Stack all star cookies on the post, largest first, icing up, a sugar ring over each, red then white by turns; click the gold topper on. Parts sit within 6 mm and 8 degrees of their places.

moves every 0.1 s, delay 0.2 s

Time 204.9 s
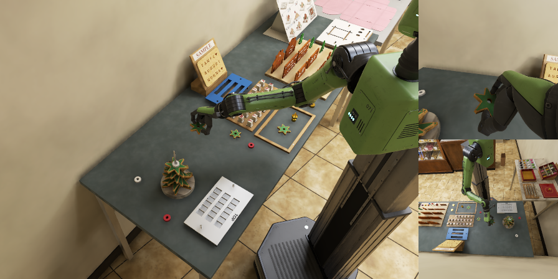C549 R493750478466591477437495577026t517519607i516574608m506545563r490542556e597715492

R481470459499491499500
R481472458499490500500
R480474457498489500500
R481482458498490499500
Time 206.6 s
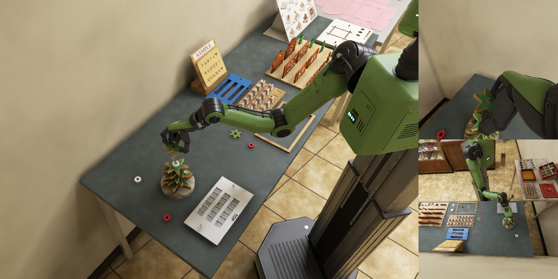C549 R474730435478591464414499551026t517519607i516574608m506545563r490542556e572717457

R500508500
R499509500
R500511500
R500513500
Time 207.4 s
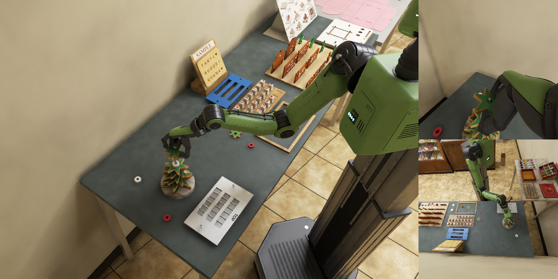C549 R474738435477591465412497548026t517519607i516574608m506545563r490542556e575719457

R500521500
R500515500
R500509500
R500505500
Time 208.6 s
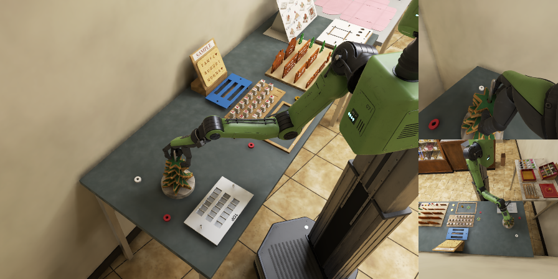C549 R474751435478591464412497547026t517518607i516574608m506545563r490542556e578720457

R513486519500504502500t498496504i499506504m500499503r500499503
R523494526501505502500i499504504m500499506r500499505
R532503531501506502500m500500506r500498508
R538511531500505502500m500500506
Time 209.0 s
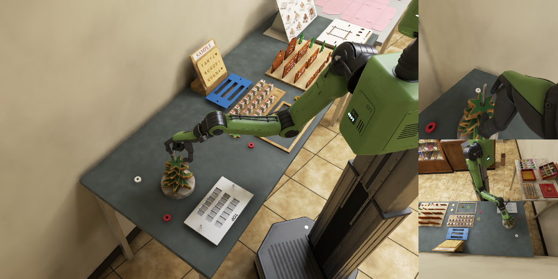C549 R476746439475590465413495550033t516514609i515579609m506545564r490542556e581721461

R542515530500504503500m500500505r500499505
R543518529501502503500
R544518528501500503500m500500502r500500502
R543519527500498503500
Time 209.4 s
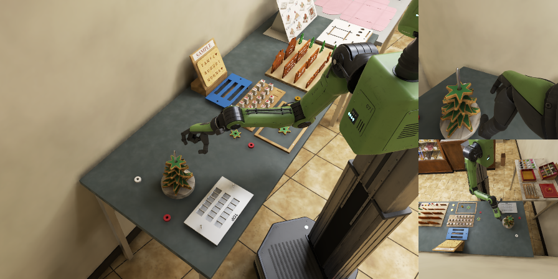C549 R492749452469590468418492556035t516513611i515582612m506544572r490540564e597722476

R543519527500496502500
R543519527500493502500
R543519527500490501500
R543519527499488500500
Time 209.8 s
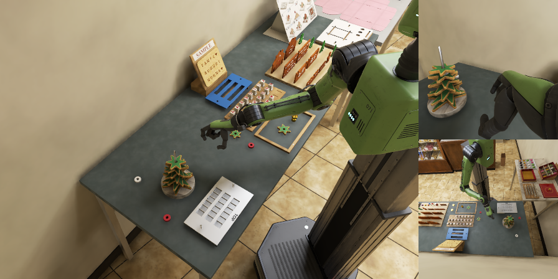C549 R510757465467589467416488554035t516513611i515582612m506544574r490540566e616715494

R543519527499487498500
R543519527500486496500
R542519526500487495500
R541518525500489495500
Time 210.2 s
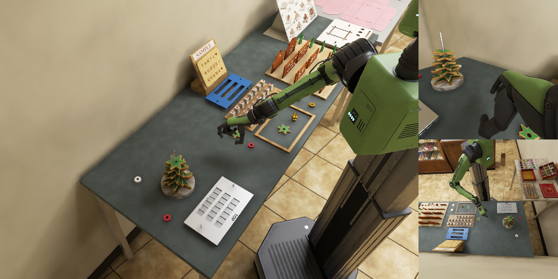C549 R529765477473588461408489539035t516513611i515581612m506544574r490540566e627698513

R538516524500490495500
R533514521501493495500
R527512517501495496500
R520508512500497497500
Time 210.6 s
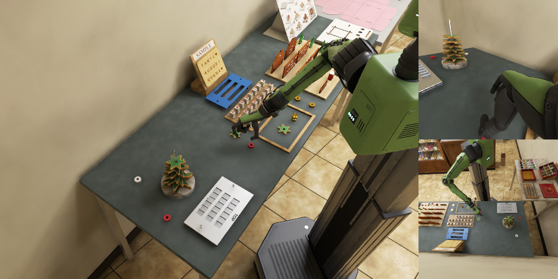C549 R547773487486590458403496522035t516513611i515581612m506544574r490540566e629684522

R513505508500498498500
R506502504
hold
hold
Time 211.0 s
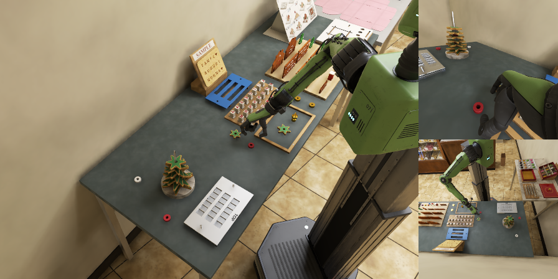C549 R556777493493590458401500517035t516513611i515581612m506544574r490540566e631681523

hold
R499501496500502500500t500505495i501495495
R498503493500504500500
R496505489500506500500
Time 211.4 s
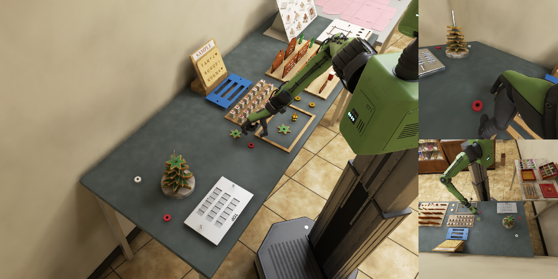C549 R556778494493590458401500517035t516513611i515581612m506544574r490540566e631680524

R495507487500508501500t500502499
R495511488500509501500t500503500i500497500r500500499
R496516491500510500500t500501500i500498500r500500501
R498517494500508500500t501501500r500501500
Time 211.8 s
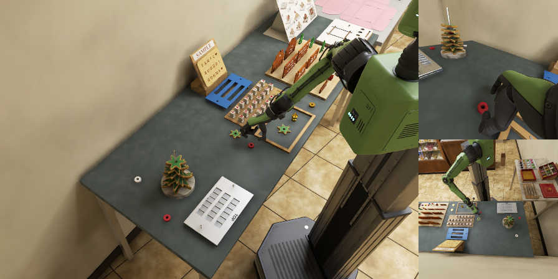C549 R554780489488590459404499527027t516518606i516576607m506544574r490540566e634686519

R499515497500506500500t501504499i501497499m500500498r500500498
R500512500500504499500t501500500i500500501m500500501r500500499
R500508500i500500501r500500501
R500504500500501500500
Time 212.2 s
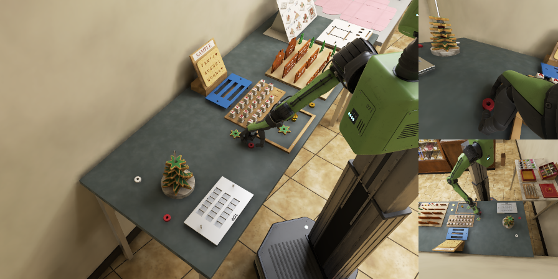C549 R554787487484590460407500537023t516521606i517573607m506544573r490541565e638696511

Rr500500501
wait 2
R500501500t501508500i501491500
R500503500500501500500t501511500i502488500
R500503500i501488500
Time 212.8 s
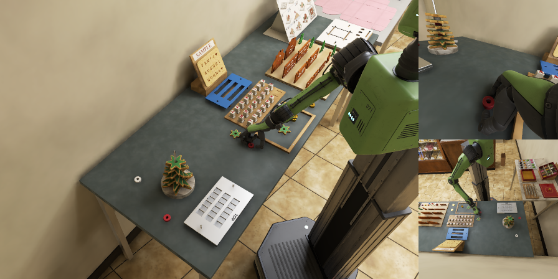C549 R554789487483590460408500538025t517519606i517574608m506544575r490540566e638698509

Rt500508500i501493500
Rt499497500i500499499m500500499r500500499
Ri500499498m500500497r500500497
R501502500t498497499
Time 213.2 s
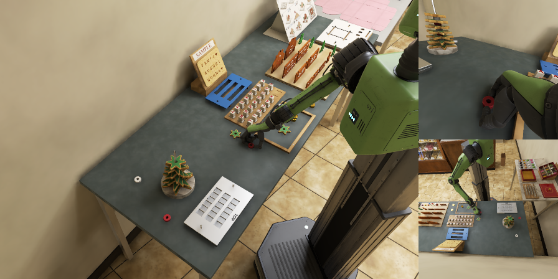C549 R553789487483590460408500539013t518527607i518565609m506544575r490540566e638698509

R501495500501498500500t499501499i500497499m500500497r500500497
R499488499501496500500t499501500m500500497r500500497
R492479495501495501500t500502500m500500497r500501498
R485472491501494502500
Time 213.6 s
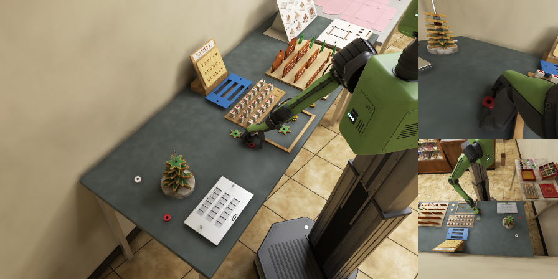C549 R554788487484591461407500537014t517525606i518564607m506544571r490540563e638696511

R476469485501497502500
R470468480501501503500r500500499
R466468477501505503500t500501499
R465469476501508503500
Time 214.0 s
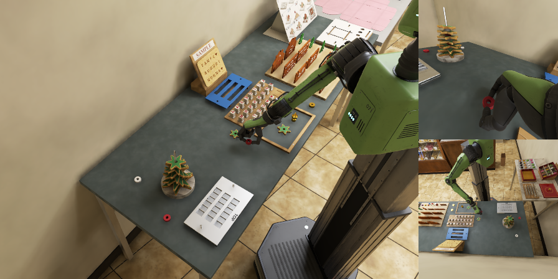C549 R548778483484591461405497532014t517525607i518564608m506544569r490541561e634692515

R464471475500511503500
R464472476500512502500
R463472475501512501500
R462472475500511500500
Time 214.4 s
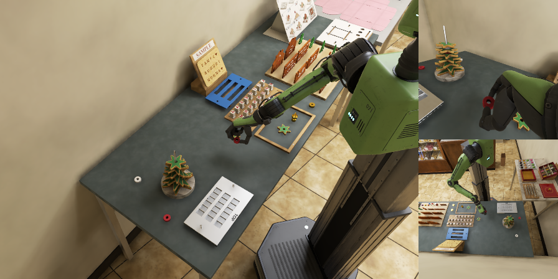C549 R532764473476590464410493542014t517525606i518564608m506544569r490541560e629698512

R462472475500509500500
R463472477500507499500
R463473477500505498500
R462473476499503498500
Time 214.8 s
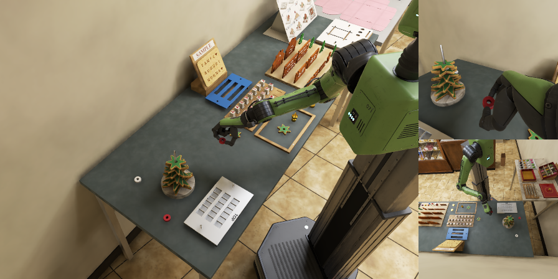C549 R514751461470590469418493557014t517525606i518564608m506544569r490541560e615716492

R462473476499501499500
R461473476499499499500
R461475476499498498500
R462476476499497498500
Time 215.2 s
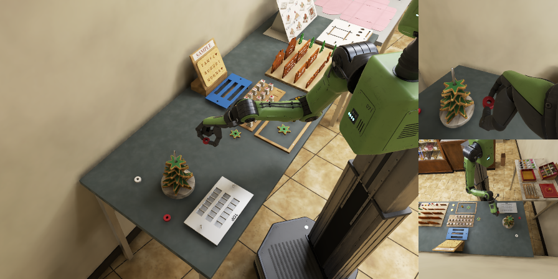C549 R500740452471591469420496560014t517525606i518564608m506544569r490541560e600721479

R464481477499496499500
R466486479499496500500
R472493483499496500500
R479499488499497500500
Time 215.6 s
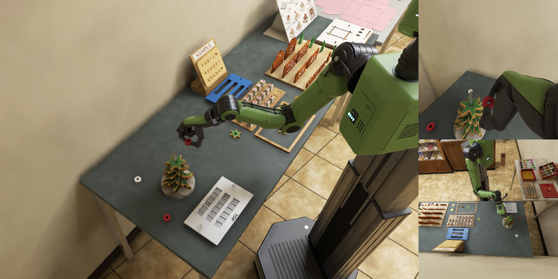C549 R484730442475591466418499557014t517525606i518564608m506544569r490541560e581720464

R487503492
R492503495500499500500
hold
hold
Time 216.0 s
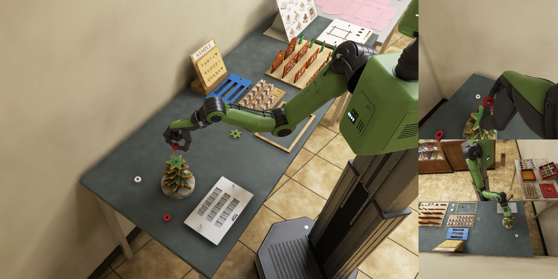C549 R474729436477590464415500553014t517525606i518564608m506544569r490541560e572717457

R500500500
hold
R500500500500500500500
R500502499
R499504499
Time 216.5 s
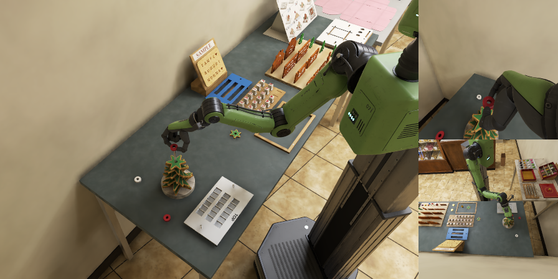C549 R473730435478590464415500552014t517525606i518564608m506544569r490541560e571717457

R499506499
R500507500
R501509500
R500510500500499500500
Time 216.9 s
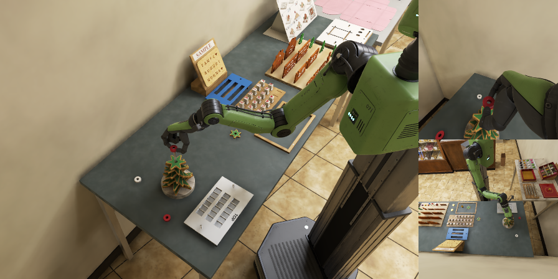C549 R473732435478590464415500552014t517525606i518564608m506544569r490541560e572717457

R500513500
R500516500
R500522500500499500500
R500526500
